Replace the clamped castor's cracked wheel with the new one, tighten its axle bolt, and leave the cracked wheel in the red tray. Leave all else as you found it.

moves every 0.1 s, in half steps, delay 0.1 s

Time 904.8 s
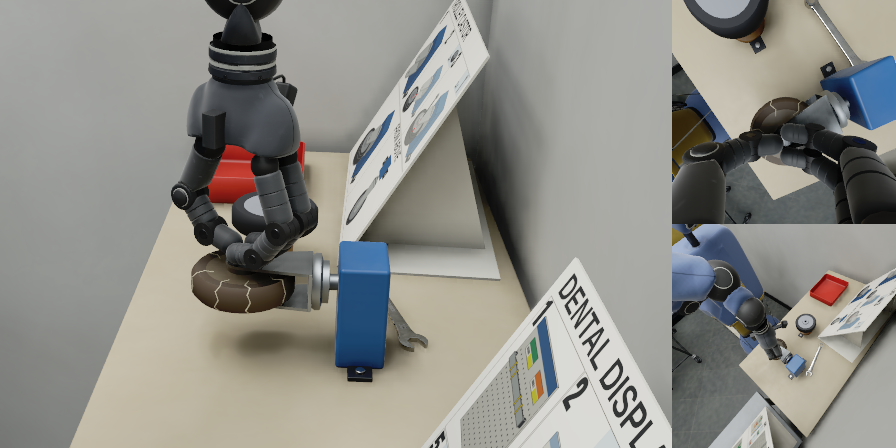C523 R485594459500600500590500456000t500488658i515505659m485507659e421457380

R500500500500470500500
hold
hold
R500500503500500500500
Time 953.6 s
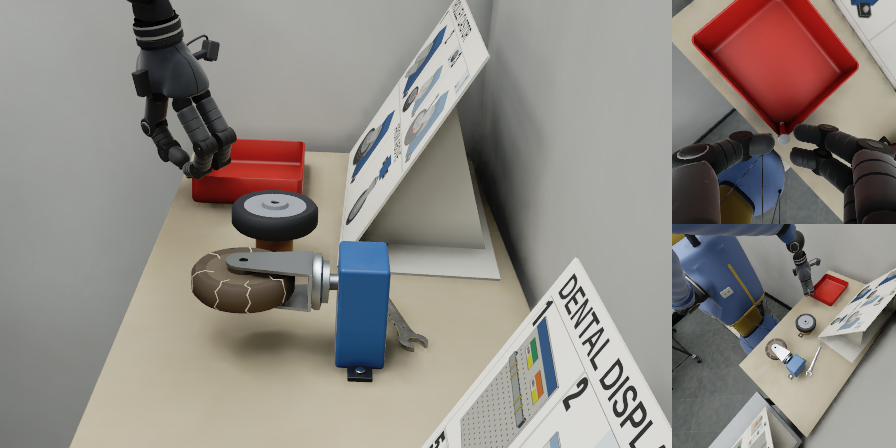C523 R459607554520598508570491430020t500477658i515521661m485519659e451471450

Rm500502501
Ri500500499
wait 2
R498490501t500496500i500504500m500504500
R497476500500502500500t500488500i500513500m500513500
R499458496500512500500t500485507i500520512m500520512e481478489
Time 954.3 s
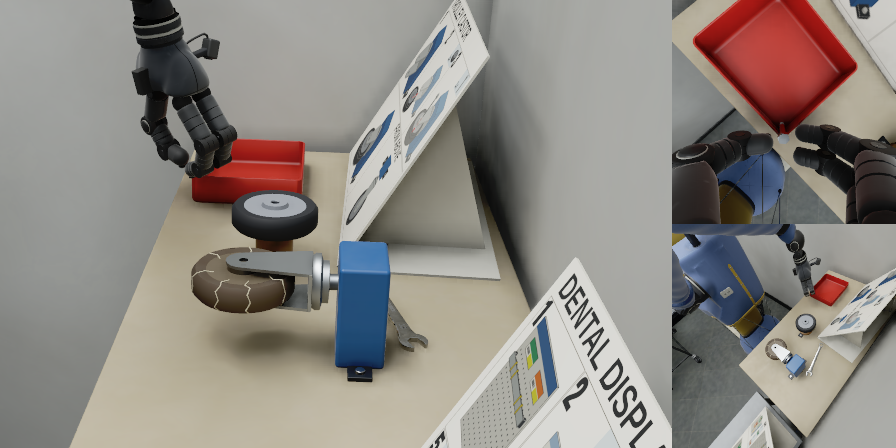C523 R459605554520598508570491429026t500475659i515523660m485523660e450471450

R501442489498526501500t500479516i500520516m500520516
R506430478498550501500t500473516i500524514m500524514
R510422470498570504500t500471510i500525507m500524507
R512422463499584506500t500476503i500526503m500525503
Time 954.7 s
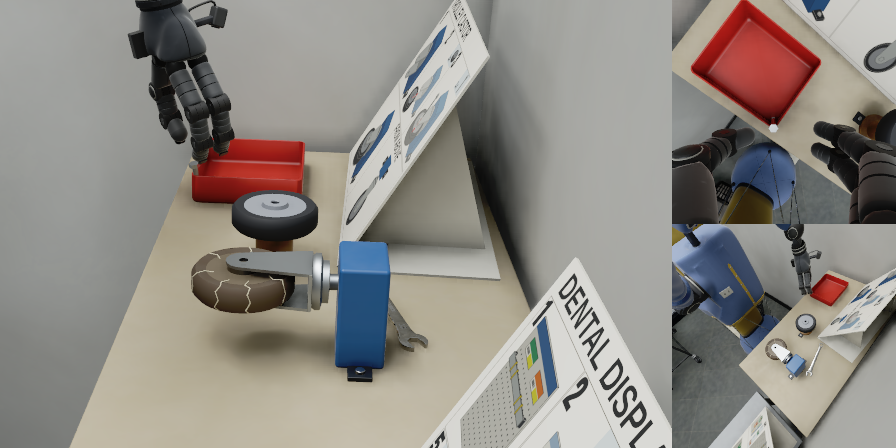C523 R460592550521598503548492413082t500446675i515551676m485551676e445466447

R514426456499590506500m500518501e484484482
R516442445499592506500t500493499e492492473
R518460435499592506500t500497500e502498463
R523480425501592504500e495492454
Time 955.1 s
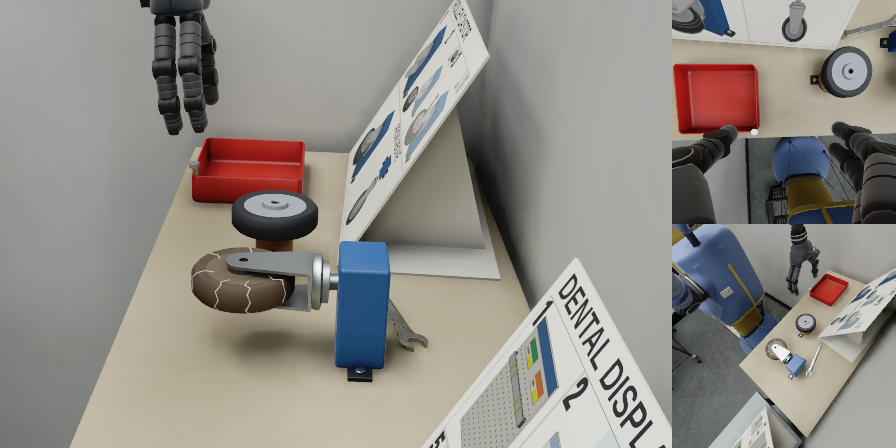C523 R463579539514599492485494401123t500427676i515572678m485572678e442462440

R525492418502592503500e502498440
R523498412502592503500e508506428
R523498412502590503500e503502425
R525498411504592502500e507510417
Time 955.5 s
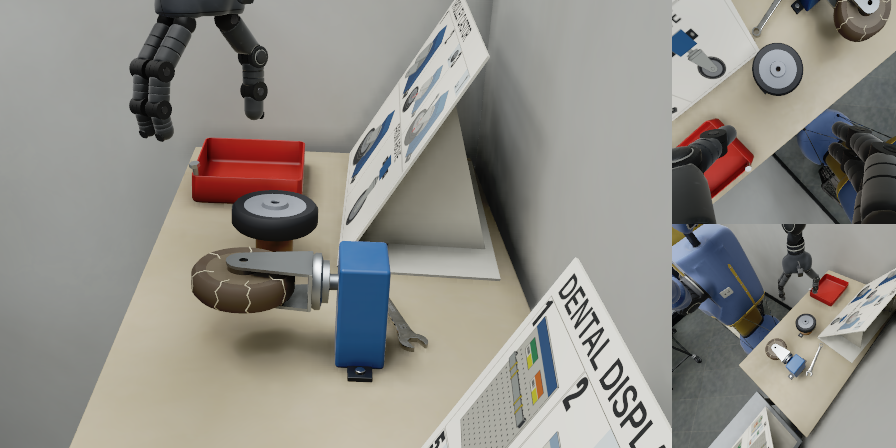C523 R469577520504599489426496433125t500426676i515573678m485573678e443462427

R523496412504592502500e517526404
R525500411503592500500e501518406
R524500413502590499500e489510410
R520496414503590498500e493520402
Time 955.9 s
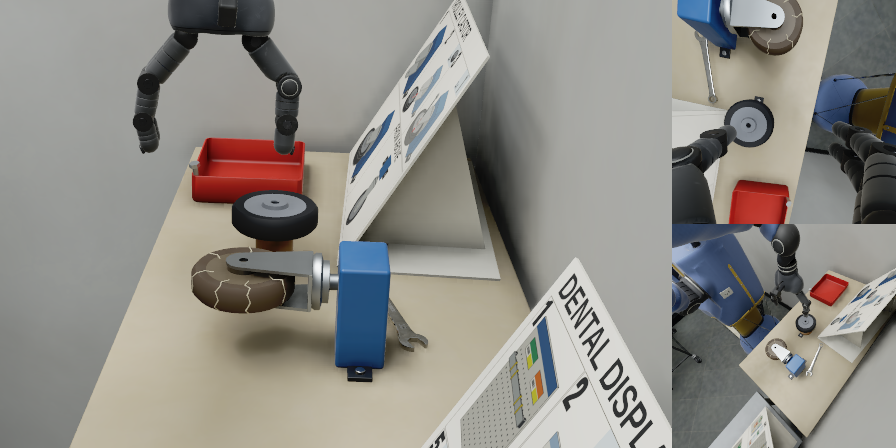C523 R474577501497600492400496496125t500426676i515573678m485573678e444465406

R521498413503590498500e500532394
R523500412502590496500e487526404
R523500415502592496500e468510416
R518508418501592494500e472516418
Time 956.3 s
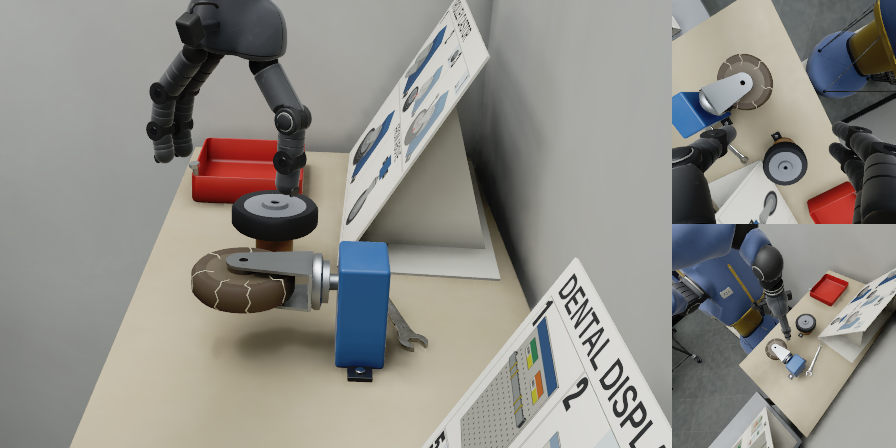C523 R479578481496600498420498560125t500426676i515573678m485573678e441470384

R517520424499590496500e490532422
R519536430499586496500e501544429
R515540441499578496500e505542444
R510534457498560497500e506534458
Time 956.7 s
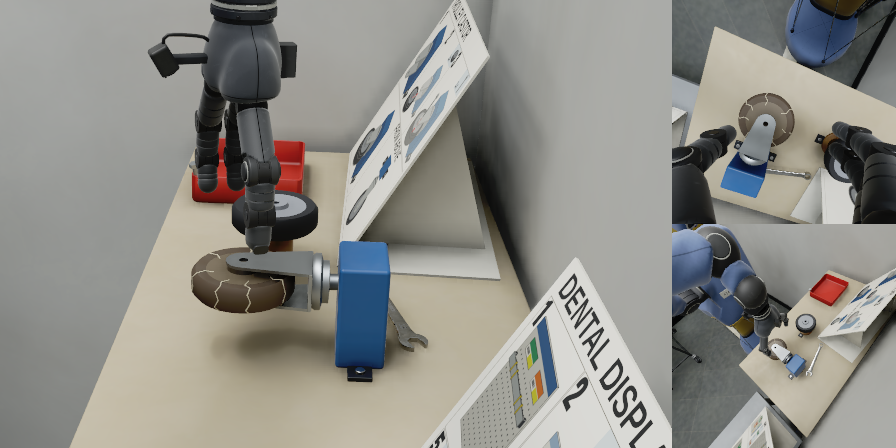C523 R484584465498600501474499597125t500426676i515573678m485573678e437476368

R505520476498538497500e505520476
R500510490499518498500
R499502498499506498500
R498498501
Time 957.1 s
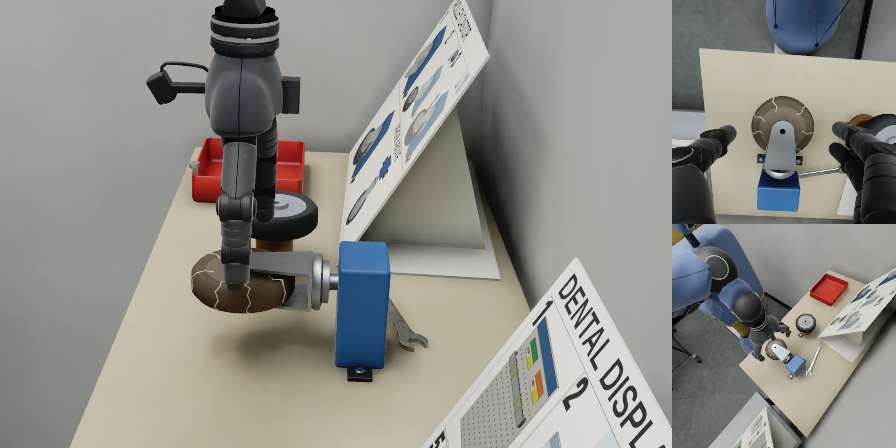C523 R485588460500600500499500600125t500426676i515573678m485573678e438481362

hold
hold
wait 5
R498508501
R497520500
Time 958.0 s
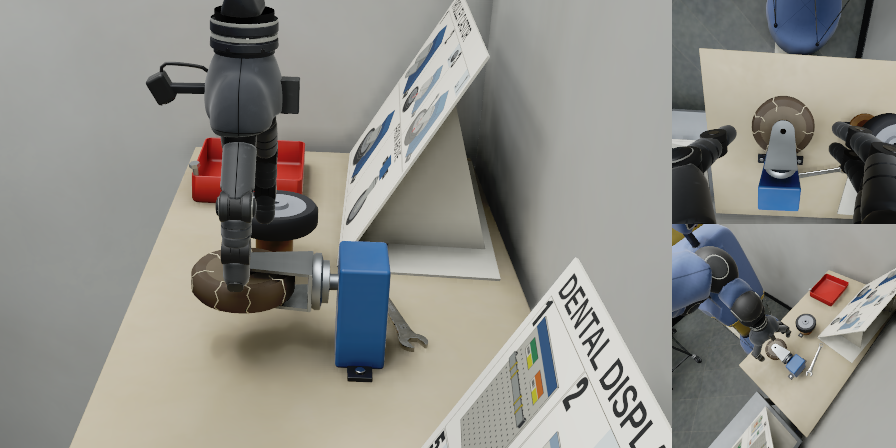C523 R485588459500600500499500600125t500426676i515573678m485573678e438480362

R497532500
R497536500501498502500
R498528501
R498516501500500500500e507506500
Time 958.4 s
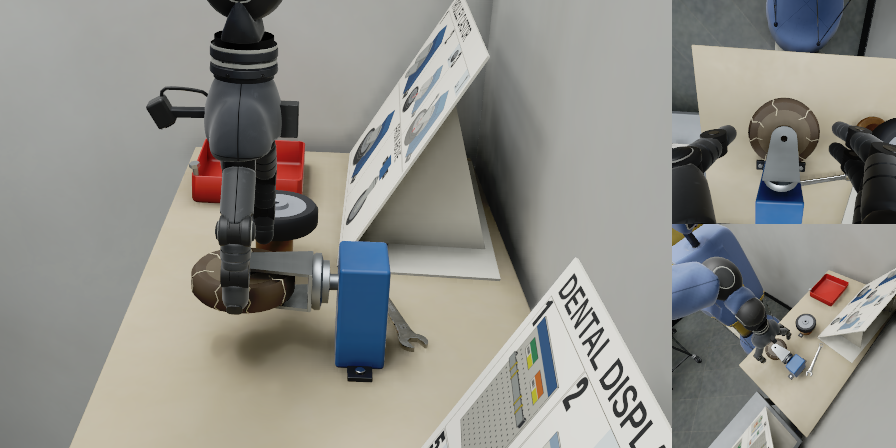C523 R485595459500600500499500600125t500426676i515573678m485573678e441484361

Re501500502
hold
hold
hold
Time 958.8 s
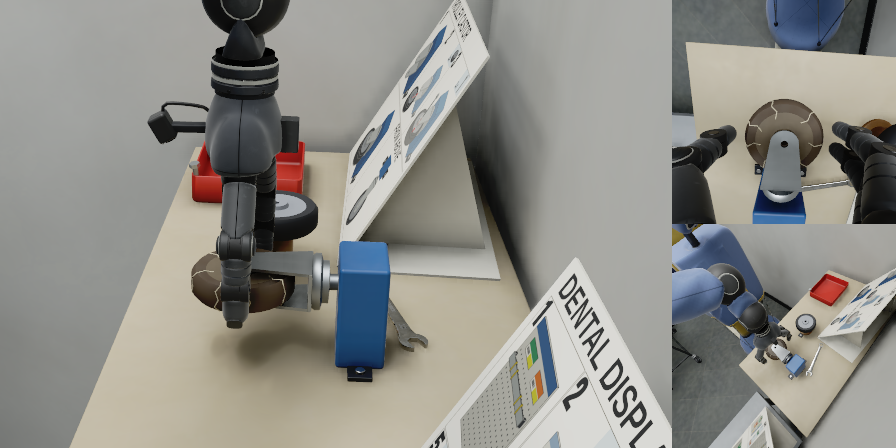C523 R485597459500600500499500600125t500426676i515573678m485573678e442484361

Rt500507500i500496500m500496500
Ri500495500
Ri500495500m500496500
Ri500495500m500495500
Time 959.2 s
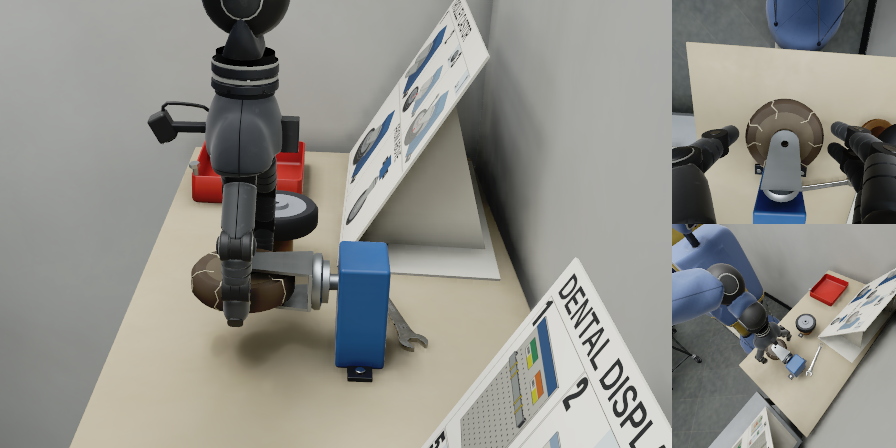C523 R485597459500600500499500600117t500431676i515570678m485570678e442484361

Ri500495500
Rt500501500i500495500m500495500
Rt500502500i500495500m500495500
Rt500503500i500495500m500495500
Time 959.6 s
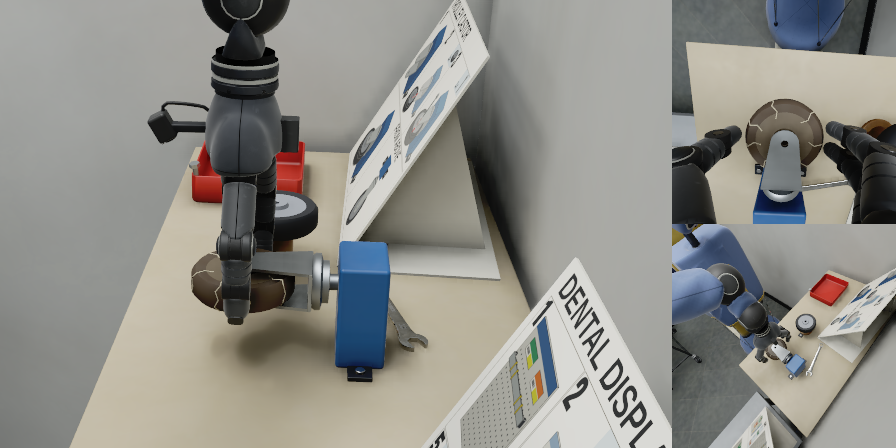C523 R485597459500600500499500600109t500433676i515563678m485565678e442484361

Rt500504500i500495500m500495500
Rt500504500i500495500m500495500
Rt500504500i500495500m500495500
Rt500503500i500495500m500495500
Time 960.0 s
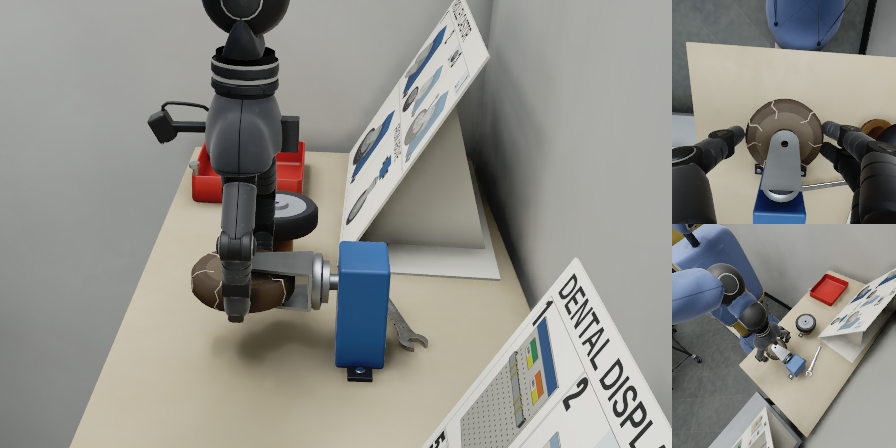C523 R485597459500600500499500600099t500437676i515558678m485559678e442484361

Rt500504500i500501500m500495500
Rt500501500i500498500m500498500
Rt500508500i500493500m500495500
Rt500514500i500488500m500490500
Rt500516500i500488500m500488500
Rt500517499i500486499m500486499
hold
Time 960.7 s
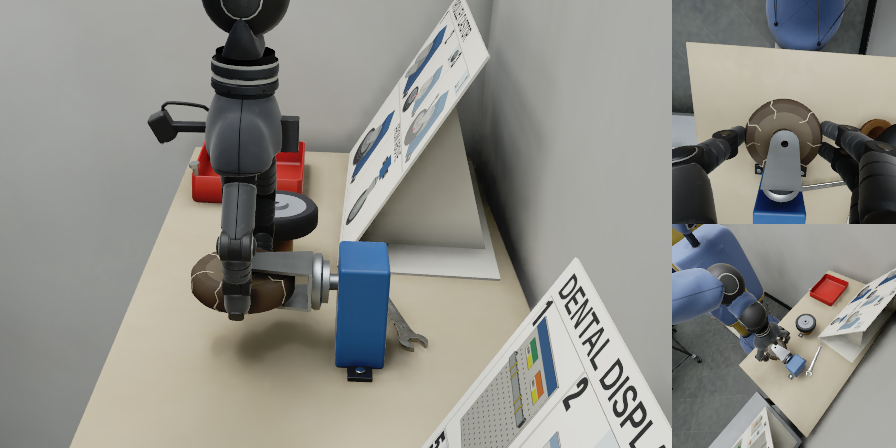C523 R485597459500600500499500600093t500440676i515555678m485555678e442484361

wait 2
R491498502
R484498502
R471496502
R458496502
R446496501
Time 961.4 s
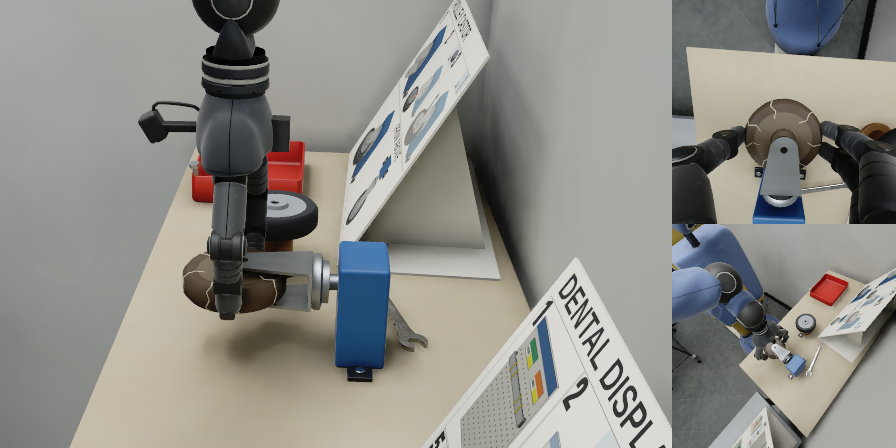C523 R482597459500600500499500600093t500440676i515555678m485555678e441484360

R437496503e483496485
R434492513500498500500e484488495
R434488528498494501500
R435486557500490503500
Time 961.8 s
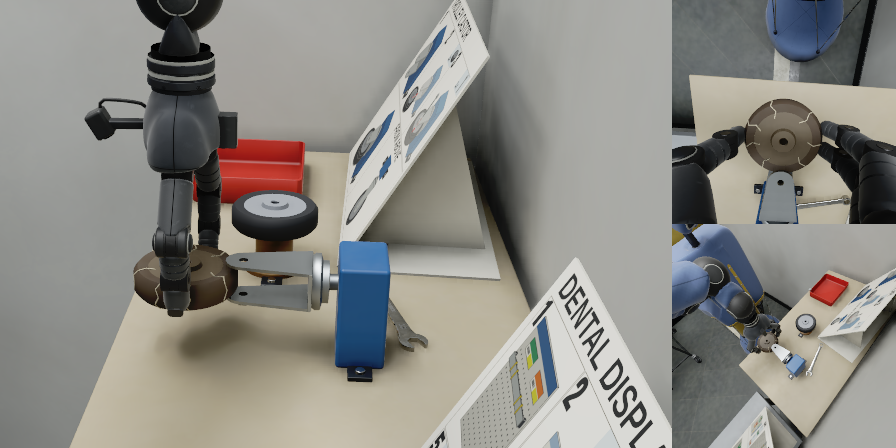C523 R469597460501600500498500600093t500440676i515555678m485555678e438483358

R436488584501486502500e521478560
R435492603501484502500e527472580
R431494611501482502500e530474595
R430496612501482502500e531478600
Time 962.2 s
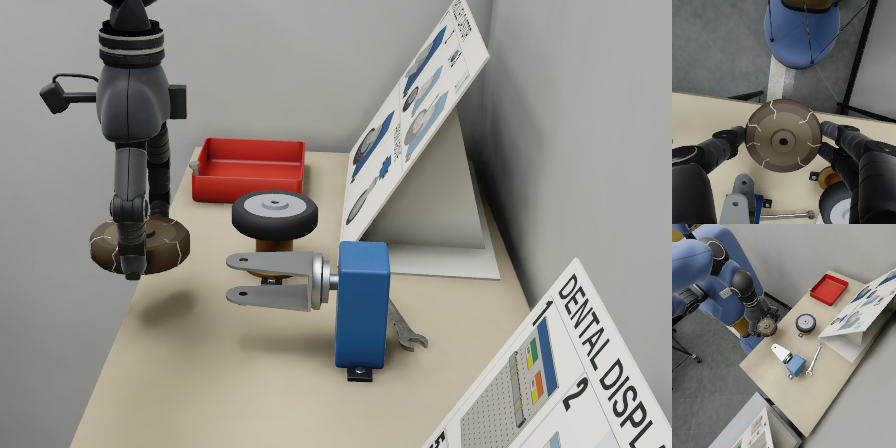C523 R456595476500600500489500599093t500440676i515555678m485555678e441476371

R431498611501482502500e528482602
R433498612501482502500e524484607
R437496614503482500500e523486611
R457496611503482500500e519490604
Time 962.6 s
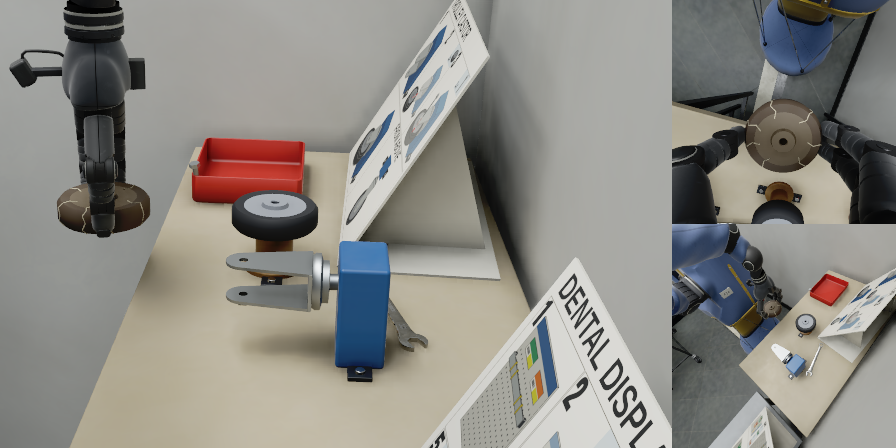C523 R441595499500600499476501597093t500440676i515555678m485555678e447471396

R481498610501482502500e518496602
R517498608501482502500e518504595
R549496606503484500500e516508586
R569498606503484500500e513510583
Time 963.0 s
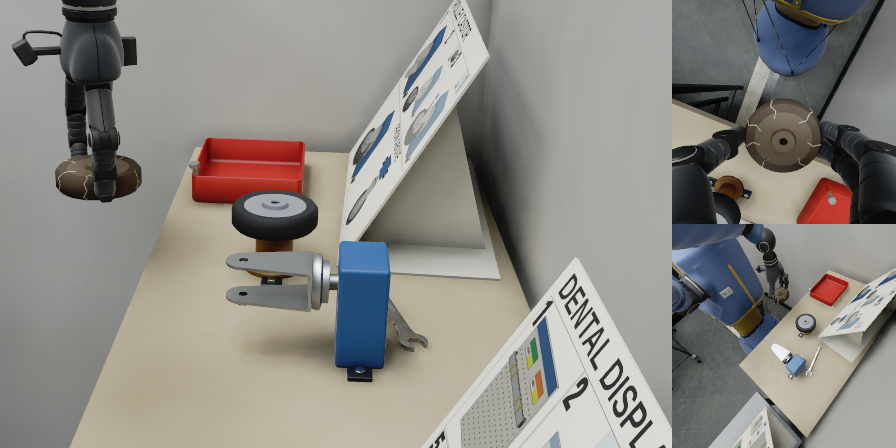C523 R436595520500600499465501594093t500440676i515555678m485555678e449468420

R577498607503482500500e510512588
R580498607502482499500e505512589
R580496605503482498500e502514592
R580496605503482498500e499516594
